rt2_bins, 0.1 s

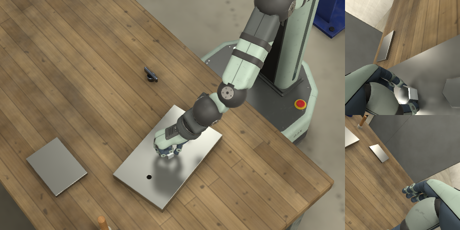R 456 -91 303, 0 0 -100, 100 0 0, 81, tips 13 -10 103, 18 89 104, 3 90 105, -11 90 102. L 652 273 38, 8 10 -99, -79 61 0, 16, tips 13 -20 104, 14 -59 106, 5 -38 53, -9 -36 47. Camera 1050 820 1353, -31 -41 -86, -76 65 -3

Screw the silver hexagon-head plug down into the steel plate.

0 128 128 128 128 128 128 0 128 128 128 128 128 128 128 128 128 128 128 128 128 128 128 123 130 156 177 128 130 128 128 126 128 128 128 131 128 129 130
